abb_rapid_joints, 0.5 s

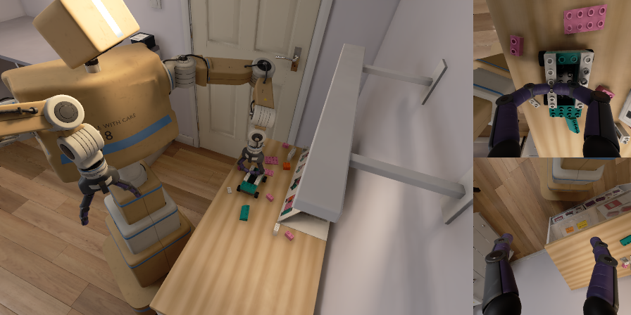R joints 126 15 -100 124 -70 27 111, 282 -123 1043, 0 0 -100, 0 100 0, 126, tips 0 -74 146, 0 74 147. L joints 83 68 -104 113 -73 -8 -20, 288 407 832, -4 -2 -100, 90 43 -5, 3, tips 0 9 127, 0 -10 128. Torso joints 515. Base. Camera 811 -146 1660, -53 48 -70, 63 77 5
T_ROB_R: MoveAbsJ [125.9,14.8,-100.0,123.7,-69.9,27.5,110.8], vmax, fine, tool0;
T_ROB_R: g_MoveTo 126.1;
T_ROB_R: Set_thumb [0.0,-74.4,146.1];
T_ROB_R: Set_index [0.0,73.6,146.7];
T_ROB_L: MoveAbsJ [83.5,67.6,-103.7,112.8,-72.7,-8.2,-20.3], vmax, fine, tool0;
T_ROB_L: g_MoveTo 2.5;
T_ROB_L: Set_thumb [0.0,8.8,126.9];
T_ROB_L: Set_index [0.0,-10.3,128.0];
Set_torso [514.6];
Set_base [0.0,0.0,0.0];

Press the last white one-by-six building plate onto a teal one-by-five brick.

T_ROB_R: MoveAbsJ [126.0,14.9,-99.9,123.9,-69.9,27.5,110.9], vmax, fine, tool0;
T_ROB_L: MoveAbsJ [84.0,68.1,-103.3,113.8,-73.8,-7.9,-19.6], vmax, fine, tool0;
T_ROB_L: g_MoveTo 0.0;
T_ROB_L: Set_thumb [0.0,6.2,127.3];
T_ROB_L: Set_index [0.0,-1.7,126.2];
